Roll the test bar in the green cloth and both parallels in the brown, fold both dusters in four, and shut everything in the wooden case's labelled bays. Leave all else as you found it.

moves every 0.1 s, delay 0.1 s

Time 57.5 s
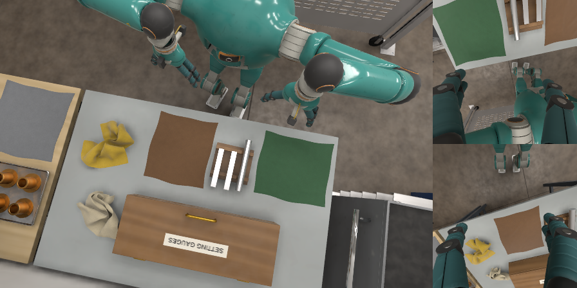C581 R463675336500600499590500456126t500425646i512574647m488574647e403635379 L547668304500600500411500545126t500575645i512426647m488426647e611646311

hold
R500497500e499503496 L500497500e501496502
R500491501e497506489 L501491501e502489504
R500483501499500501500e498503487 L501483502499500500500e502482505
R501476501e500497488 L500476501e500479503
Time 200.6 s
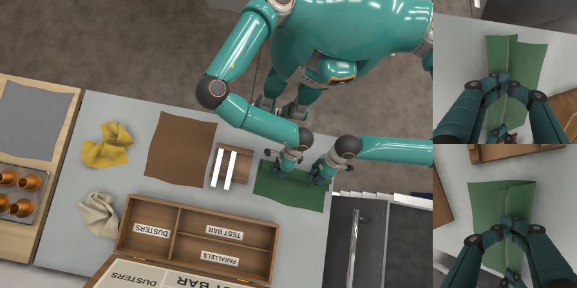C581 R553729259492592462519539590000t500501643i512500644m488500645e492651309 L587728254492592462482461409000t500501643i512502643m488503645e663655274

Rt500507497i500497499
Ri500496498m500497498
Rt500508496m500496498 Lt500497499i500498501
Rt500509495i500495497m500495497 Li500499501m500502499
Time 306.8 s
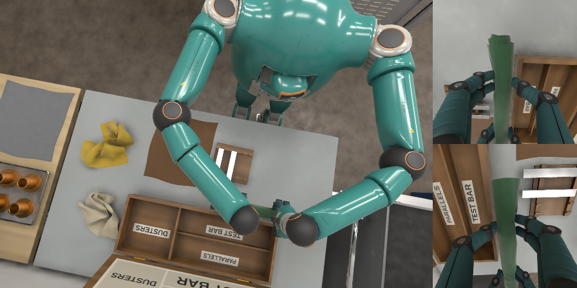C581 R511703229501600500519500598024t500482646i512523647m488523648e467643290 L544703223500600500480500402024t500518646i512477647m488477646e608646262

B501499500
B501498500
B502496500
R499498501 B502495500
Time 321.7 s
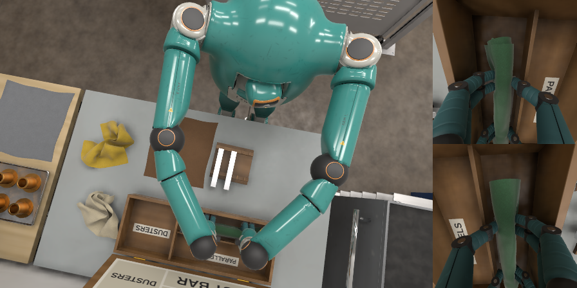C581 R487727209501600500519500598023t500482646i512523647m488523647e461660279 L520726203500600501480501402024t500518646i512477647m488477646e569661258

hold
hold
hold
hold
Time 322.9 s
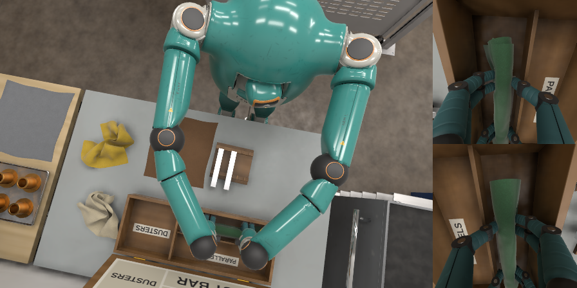C581 R487727209501600500519500598023t500482646i512523647m488523647e461660279 L520726203500600501480501402024t500518646i512477647m488477646e569661258

hold
hold
hold
hold
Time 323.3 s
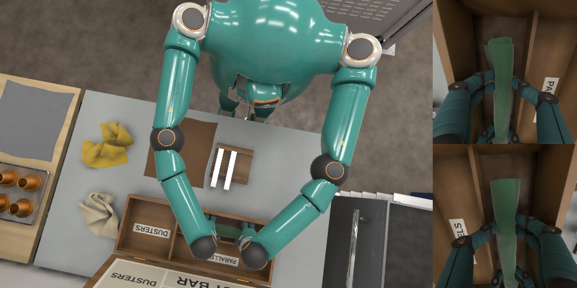C581 R487727209501600500519500598023t500482646i512523647m488523647e461660279 L520726203500600501480501402024t500518646i512477647m488477646e569661258

hold
hold
hold
hold
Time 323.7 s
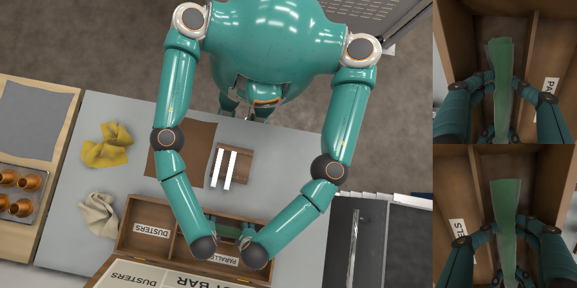C581 R487727209501600500519500598023t500482646i512523647m488523647e461660279 L520726203500600501480501402024t500518646i512477647m488477646e569661258

hold
hold
hold
hold
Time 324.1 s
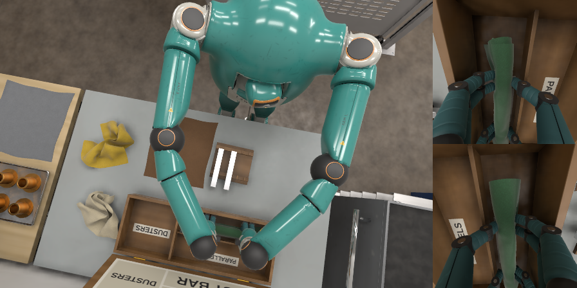C581 R487727209501600500519500598023t500482646i512523647m488523647e461660279 L520726203500600501480501402024t500518646i512477647m488477646e569661258

hold
hold
hold
hold
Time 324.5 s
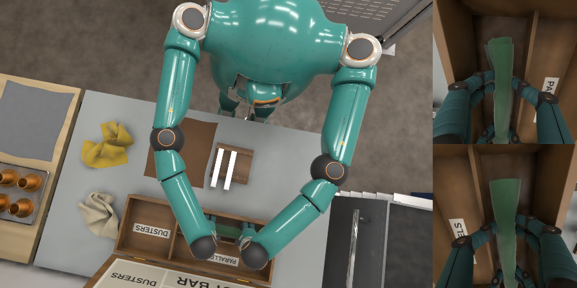C581 R487727209501600500519500598023t500482646i512523647m488523647e461660279 L520726203500600501480501402024t500518646i512477647m488477646e569661258

hold
hold
hold
hold
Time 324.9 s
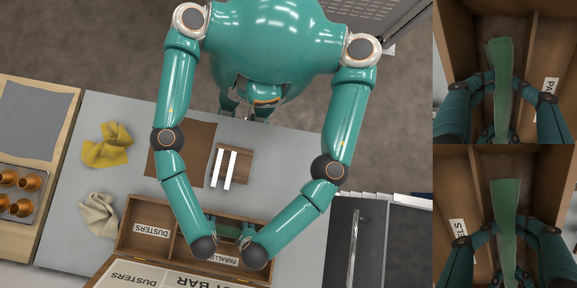C581 R487727209501600500519500598023t500482646i512523647m488523647e461660279 L520726203500600501480501402024t500518646i512477647m488477646e569661258

hold
hold
hold
hold
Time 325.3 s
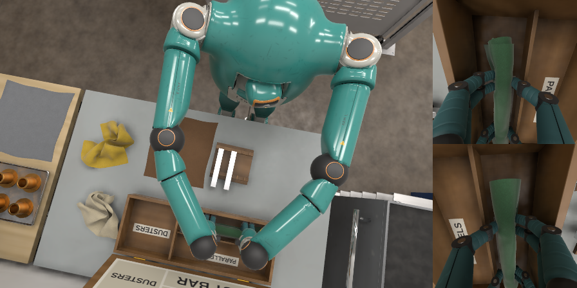C581 R487727209501600500519500598023t500482646i512523647m488523647e461660279 L520726203500600501480501402024t500518646i512477647m488477646e569661258

hold
hold
R500499500
hold
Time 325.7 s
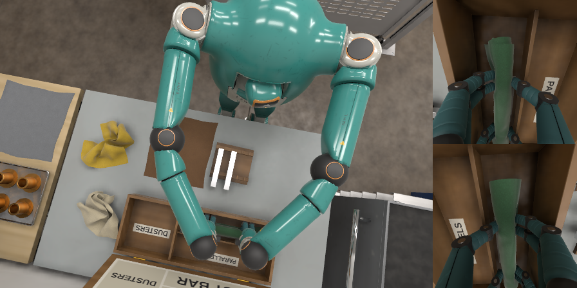C581 R487727209501600500519500598023t500482646i512523647m488523647e461660279 L520726203500600501480501402024t500518646i512477647m488477646e569661258

R500500500 L500499500
L500500500
hold
hold
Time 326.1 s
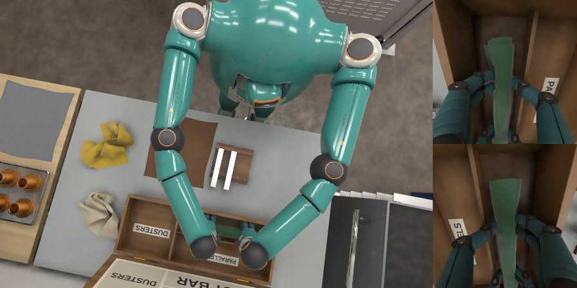C581 R487727208501600500519500598023t500482646i512523647m488523647e462660279 L520727203500600501480501402024t500518646i512477647m488477646e569661258

hold
hold
hold
hold
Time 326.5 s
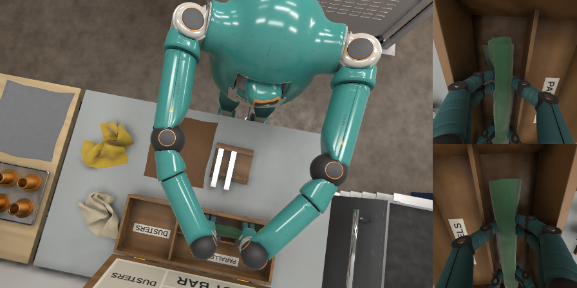C581 R487727208502600500519500598023t500482646i512523647m488523647e462660279 L520727203500600501480501402024t500518646i512477647m488477646e569661258

hold
R500500500 L500500500
hold
hold
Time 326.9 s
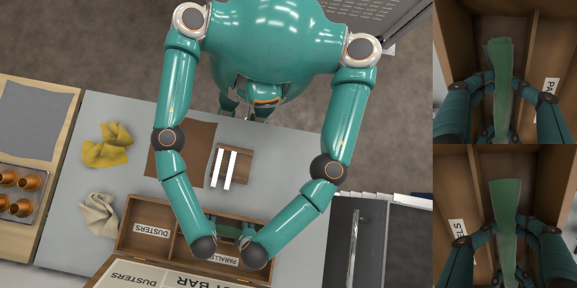C581 R487727209501600500519500598023t500483646i512523647m488523647e462660279 L520727203500600501480501402024t500518646i512477647m488477646e569661258

hold
hold
Rt500526487i500477492m500477492 Lt500475487i500521492m500520493
Rt500514493i500486495m500486495 Lt500487494i500513496m500512497
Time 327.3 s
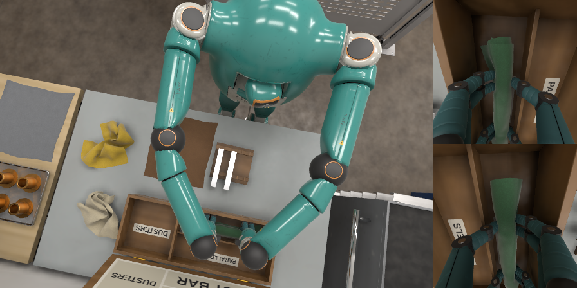C581 R487727209501600500519500598024t500483646i512524648m488523648e462660279 L520727203500600501480501402024t500518646i512477647m488477647e569661258

Rt500499498i500495498m500496498 Lt500501498i500504498m500503499
Rt500494500i500499499m500500499 Lt500506500i500500499m500500499
Rt500488502i500504501 Lt500510502m500496501
Rt500492502 Li500496501
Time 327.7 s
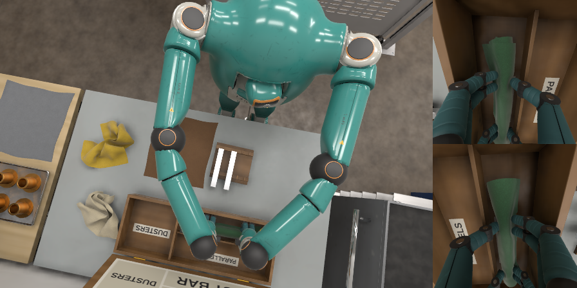C581 R487727208501600500519500598021t500482644i512520646m488520646e462660279 L520727203500600501480501402023t500519644i512480646m488479646e569661258

Rt500494501
Rt500494501 Lt500506501
Rt500493501 Lt500507501
Lt500508502
Rt500492502 Lt500508502
Rt500491503 Lt500509502i500498501m500498500
Lt500510502
Rt500490503
Rt500490502 Lt500511502i500498500m500497500
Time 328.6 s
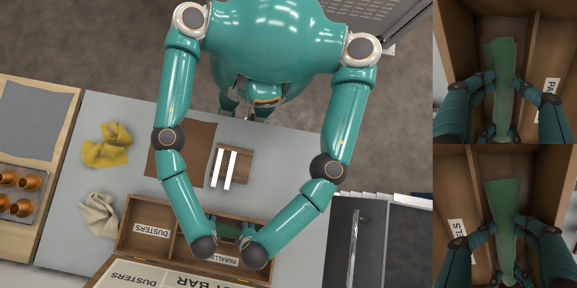C581 R487727209501600500519500598026t500479645i512522647m488522646e462660279 L520727203500600501480501402026t500521645i512478647m488479646e569661258

Rt500489502 Lt500512502
Rm500502501 Lm500496500
Rt500488502 Lt500513502
Ri500502500 Lt500514503i500497500m500495501
R500497498t500487502 L500496498m500494501
R499489497 L500488498t500515503
R499478497t500487502 L500478497i500496500
R499470498i500501500 L500470498t500510501m500495500
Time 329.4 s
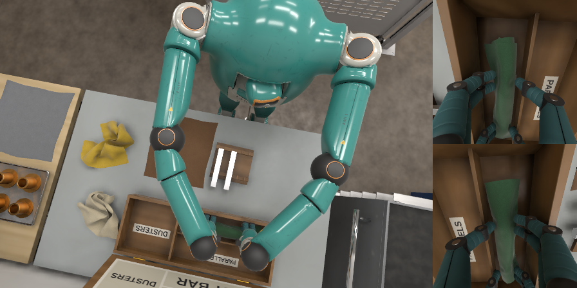C581 R487724209501600500519499598034t500472646i512523647m488523647e461659279 L520723203500600501480501402036t500529647i512476647m488476647e569660258

R500466500t500499500i500499500m500500499 L500466500t500499500i500501500m500501500
R500465502t500508499i500499500m500499499 L501465503t500491499m500503500
R499466508t500509499 L503466507t500490499
R498468515t500507499 L507468513t500493499
